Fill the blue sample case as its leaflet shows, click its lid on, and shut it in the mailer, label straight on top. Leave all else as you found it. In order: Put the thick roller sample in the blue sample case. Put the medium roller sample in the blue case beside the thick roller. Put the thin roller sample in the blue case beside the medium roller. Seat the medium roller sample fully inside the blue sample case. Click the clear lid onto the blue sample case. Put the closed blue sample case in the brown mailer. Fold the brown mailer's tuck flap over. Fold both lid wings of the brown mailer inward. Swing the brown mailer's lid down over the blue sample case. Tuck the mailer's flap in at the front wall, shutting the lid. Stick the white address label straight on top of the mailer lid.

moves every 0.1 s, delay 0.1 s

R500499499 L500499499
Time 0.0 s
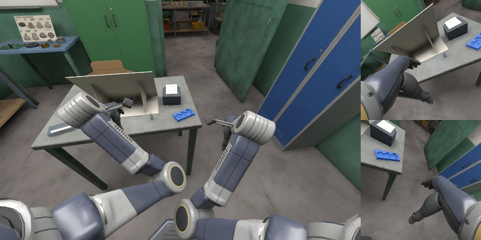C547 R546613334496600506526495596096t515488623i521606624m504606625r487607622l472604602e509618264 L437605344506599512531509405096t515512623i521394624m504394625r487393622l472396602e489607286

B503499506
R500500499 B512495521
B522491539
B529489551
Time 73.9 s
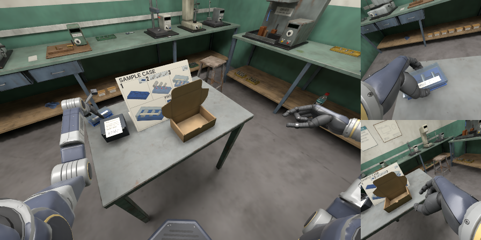C547 R599589334417552520518491598018t515524625i515570626m506543574r490540566l479539560e599618255 L375641394521593531581501441060t515491624i523416626m506416626r490457556l478458551e414609291

hold
L501500498
L499497498
L499497498501500501500
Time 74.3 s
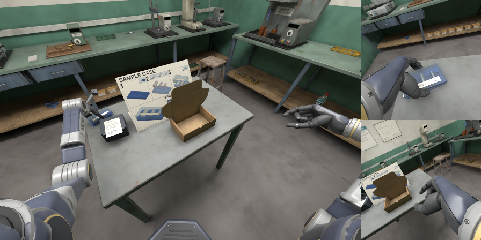C547 R599589334417552520518491598018t515524625i515570626m506543574r490540566l479539560e600618255 L376642394521593530580501441060t515491624i523416626m506416626r490457556l478458551e414610290

L500500498502499502500
L500503498502499504500
L500504498502499504500
L500504499503499504500
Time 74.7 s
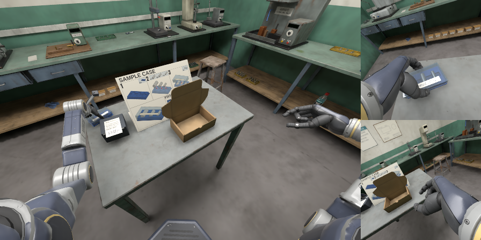C547 R599589334417552520518491598018t515524625i515570626m506543574r490540566l479539560e599618255 L376642393518593532581505441060t515491624i523417626m506416626r490457556l478458551e415612288

L500505499503499504500
L500506498502499503500
L500506499501500502500
L499506499
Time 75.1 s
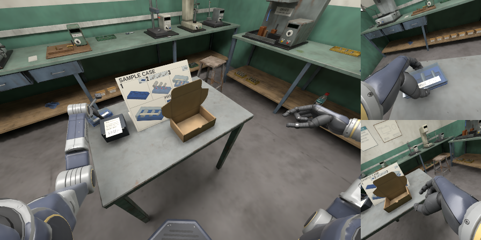C547 R598589334417551520518491598018t515524625i515570626m506543574r490540566l479539560e599618255 L376643394513592536581511443060t515491624i524417626m507416626r490457556l478458551e416614287

L499506499500501500500
L499507499
L499507499499501499500
L499507498498501499500
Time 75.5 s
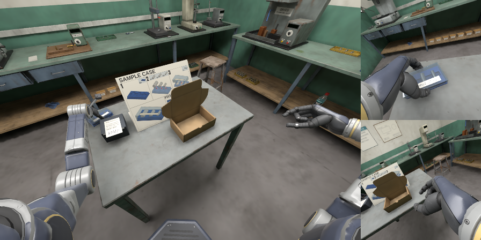C547 R598589334417551520518491598018t515524625i515570626m506543574r490540566l479539560e599618255 L376643394514592536580511441060t516491624i523417626m507416626r490457556l478458551e415614287

L500506498498501499500
L500506498498500498500
hold
L500506498499500499500
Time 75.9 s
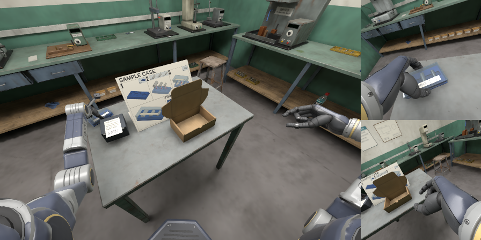C547 R599589334417552520518491598018t515524625i515570626m506543574r490540566l479539560e599618255 L376643393517593534580507440060t517491624i523416626m506416626r490457556l478458551e415613287

hold
L500500499500500500500
Lt499469495i499517498
hold
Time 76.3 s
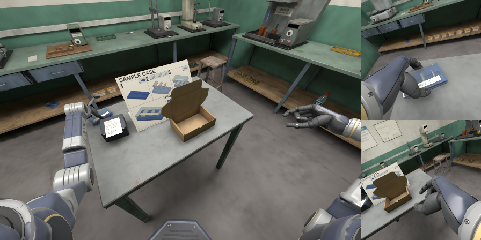C547 R599589334417552520518491598018t515524625i515570626m506543574r490540566l479539560e599618255 L376643393518593533580506440060t516491624i523416626m506416626r490457556l478458551e415613288

hold
hold
L499505499
L499509499
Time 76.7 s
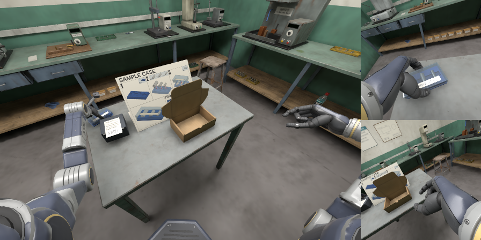C547 R599589334417552520518491598018t515524625i515570626m506543574r490540566l479539560e599618255 L376643393518592534580506440060t516491624i524416626m506416626r490457556l478458551e415613288

L500510499
L500513498
L500516498
L500519498
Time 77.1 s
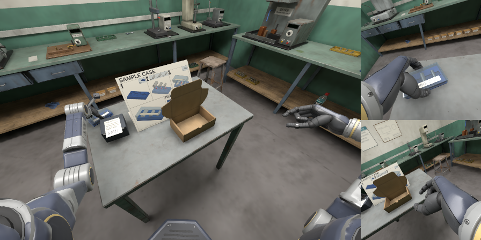C547 R598589334417551520518491598018t515524625i515570626m506543574r490540566l479539560e599618255 L375643394518592534580507440060t516491624i524416626m506416626r490457556l478458551e414613288

L500519498
Lt501468495m499515497
hold
hold
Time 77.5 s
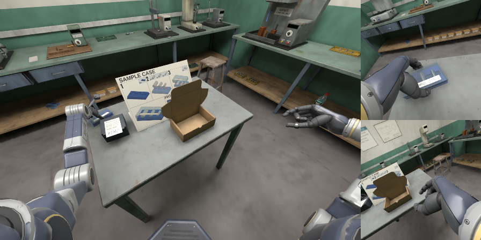C547 R598589335417551520518491598018t515524625i515570626m506543574r490540566l479539560e599618256 L375644395518592535579508440060t517492624i524416626m506417625r490457556l478458551e414613289

Rt500499500i500501500m500500501
Rt500492502i501510502m499501512
Rt500479502i501522502m498513534
Rt500470499i504529499m499543547
Rt500473497i508524497m499557537
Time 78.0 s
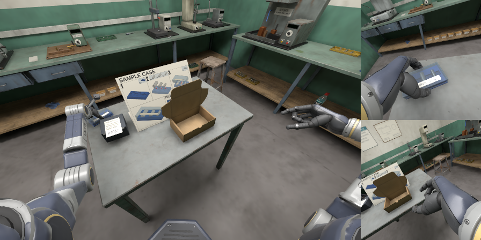C547 R598589335417551520518491598033t515515627i516581628m505544589r490540566l479539560e599618256 L375644395518592535579508440060t517492624i524416626m506417625r490457556l478458551e414613289

Ri507514497m502544516
Rm502526502
hold
Rt500499500
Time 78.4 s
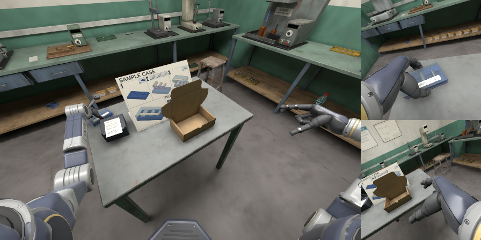C547 R598589335417551520518491598096t515489623i523605624m506603626r490540566l479539560e599618256 L375644395518592535579508440060t517492624i524416626m506417625r490457556l478458551e414613289

L500510498
L500499498
L501487498
L501474497500500501500
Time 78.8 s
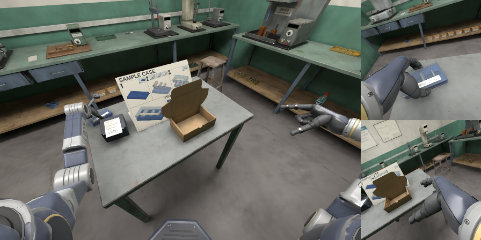C547 R599589334417552520518492598096t515488623i523606624m506606626r490540566l479539560e599618255 L376644393518593533580506440060t516491624i524416626m506416626r490457556l478458551e415613288

L504462492502502502500
L508458484502505502500
L514457475502508501500
L521454469502511501500
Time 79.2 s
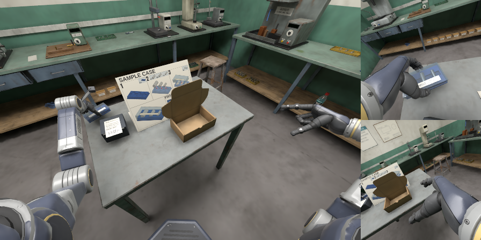C547 R599589334417552520518491598096t515488623i523606624m506606626r490540566l479539560e600618255 L378629389518592534576509436060t516492624i524416626m506416626r490457556l478458551e414613286

L527455464502512502500e497509485
L533458463503512501500
L538462463503511500500
L543466465503510500500
